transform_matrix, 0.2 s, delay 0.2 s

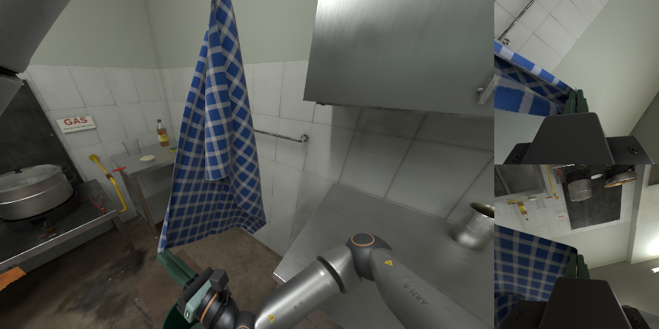R 385 163 1059, 61 78 16, -78 56 26, 2. L 609 16 1600, 89 -46 4, 30 65 70, 2. Head -5 28. Camera 131 -8 1429, 88 -8 -47, -9 -100 0
right matrix: -0.115 -0.785 0.609 0.385 0.283 0.562 0.777 0.163 -0.952 0.262 0.158 1.059; gripper: 0.002
left matrix: 0.345 0.301 0.889 0.609 0.612 0.646 -0.456 0.016 -0.712 0.701 0.039 1.600; gripper: 0.002
head: -0.086 0.488

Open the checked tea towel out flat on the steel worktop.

right matrix: -0.119 -0.785 0.607 0.385 0.282 0.560 0.779 0.164 -0.952 0.264 0.155 1.058; gripper: 0.000
left matrix: 0.347 0.300 0.889 0.609 0.608 0.649 -0.456 0.015 -0.714 0.699 0.043 1.601; gripper: 0.000
